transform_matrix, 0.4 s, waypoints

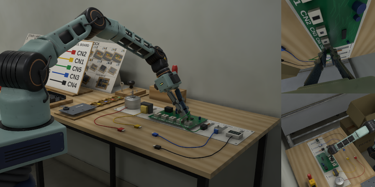R 690 2 55, 12 -58 -81, 98 19 1, 15. Base. Camera -273 -865 496, 62 74 -27, 77 -64 1
matrix: -0.150 0.982 0.119 0.690 0.795 0.191 -0.575 0.002 -0.588 0.009 -0.809 0.055; gripper: 0.015
base: 0.000 0.000 0.000

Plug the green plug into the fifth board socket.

matrix: -0.151 0.982 0.113 0.689 0.798 0.189 -0.573 0.003 -0.584 0.003 -0.812 0.044; gripper: 0.000
